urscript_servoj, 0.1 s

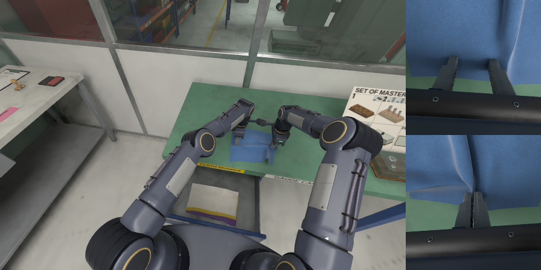R joints 7 62 3 60 -26 59 -81, 623 -250 879, 0 0 -100, 100 -1 0, 2. L joints -19 95 23 15 -43 81 -60, 646 -69 864, 0 0 -100, -100 1 0, 44. Torso joints 577. Base. Head 10 50. Camera 49 12 1586, 63 11 -77, 17 -98 0
servoj([0.1176, 1.0841, 0.0474, 1.0427, -0.4569, 1.0316, -1.4172]) # right
rq_move(250) # right
servoj([-0.3388, 1.6589, 0.4051, 0.2583, -0.7420, 1.4080, -1.0545]) # left
rq_move(153) # left
set_torso([0.577])
set_base([0.000, 0.000, 0.0000])
set_head([0.1741, 0.8728])

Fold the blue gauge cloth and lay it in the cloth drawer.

servoj([0.1176, 1.0847, 0.0474, 1.0413, -0.4567, 1.0324, -1.4172]) # right
rq_move(255) # right
servoj([-0.3389, 1.6614, 0.4046, 0.2555, -0.7426, 1.4050, -1.0573]) # left
rq_move(152) # left
set_base([0.000, 0.000, -0.0002])
